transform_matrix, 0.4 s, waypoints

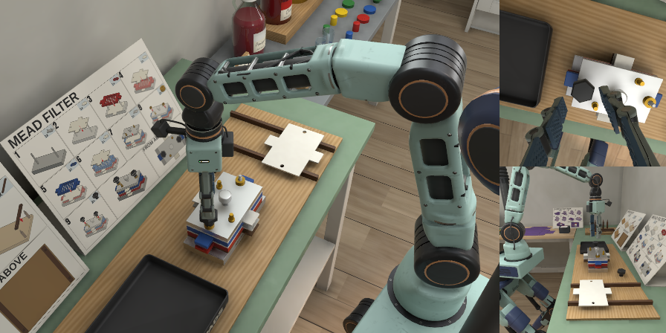R 453 147 975, 1 1 -100, 64 -77 0, 52. Base. Camera -52 665 1824, 42 -54 -73, -79 -62 1
matrix: 0.768 0.640 0.005 0.453 0.640 -0.768 0.007 0.147 0.009 -0.002 -1.000 0.975; gripper: 0.052
base: 0.000 0.000 0.000

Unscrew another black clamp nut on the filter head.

matrix: 0.967 0.254 -0.002 0.454 0.254 -0.967 0.005 0.148 -0.001 -0.005 -1.000 0.963
